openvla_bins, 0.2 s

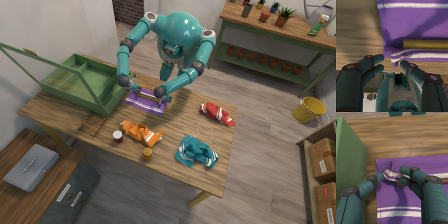R -239 -174 1280, 13 5 99, 93 34 -14, 31, tips 0 -25 145, 12 23 146, -12 23 146. L -22 -102 1250, 12 5 99, -93 -34 13, 31, tips 0 25 146, 12 -23 147, -12 -23 147. Base. Camera 1021, 9 -57 -81

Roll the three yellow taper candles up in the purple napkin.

128 127 125 125 127 128 62 128 128 128 128 128 128 128 128 128 129 127 125 125 126 129 64 128 128 128 128 128 128 128 129 128 128 128 128
